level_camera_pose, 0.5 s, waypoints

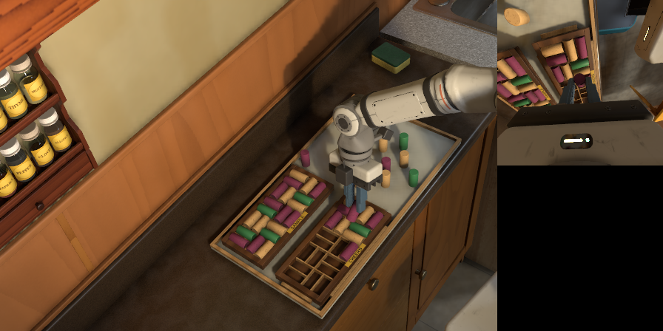R 72 1153 889, -4 97 -24, 67 -15 -72, 21. Base. Camera 2174, -11 74 66, 99 14 0
R518788472496597476567485428021 B500500500

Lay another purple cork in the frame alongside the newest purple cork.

R511796464474582449571480432015
